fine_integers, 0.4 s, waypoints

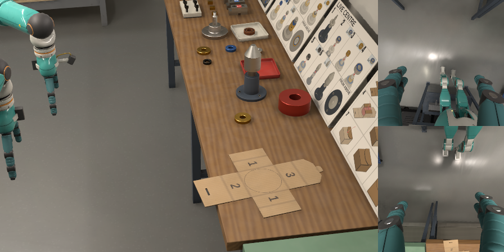R 392 -195 268, 0 0 -100, 0 100 0, 126, tips 0 -75 146, 12 74 147, -12 74 147. L 490 162 202, 0 0 -100, 0 -100 0, 126, tips 0 75 145, 12 -74 147, -12 -74 147. Base. Camera 585 -1492 1206, 16 80 -57, 98 -20 -2
39178,-19460,26752,-3,31394,8,12610,0,-7487,14559,1152,7361,14675,-1151,7361,14675,49013,16177,20225,31414,14,35,12610,0,7514,14544,1151,-7404,14656,-1151,-7404,14655,0,0,0

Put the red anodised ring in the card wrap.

39406,-19424,26668,-3,31417,2,12610,0,-7487,14559,1151,7360,14675,-1151,7361,14675,49227,16213,20107,31411,15,-2,12610,0,7514,14544,1151,-7404,14656,-1152,-7404,14655,4840,628,-384
